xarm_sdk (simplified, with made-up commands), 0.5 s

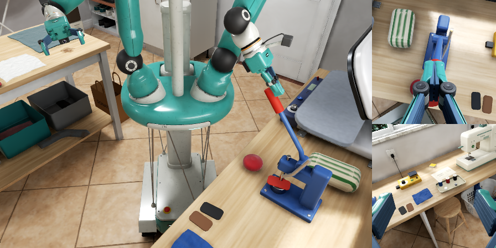R 311 -340 498, 91 39 -17, 36 -92 -15, 96. L 441 293 409, 35 55 -76, 84 -54 1, 0. Camera 1116 -3 858, -76 3 -64, 4 100 0
right.set_servo_cartesian([311.5, -340.4, 498.4, -138.9, -77.2, -18.8])
right.set_gripper_position(850)
left.set_servo_cartesian([441.4, 293.3, 408.7, 179.5, -40.7, 57.9])
left.set_gripper_position(0)

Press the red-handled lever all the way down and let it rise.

right.set_servo_cartesian([311.6, -340.7, 498.4, -138.7, -77.2, -18.9])
left.set_servo_cartesian([391.7, 236.8, 324.9, 179.8, -35.9, 58.1])
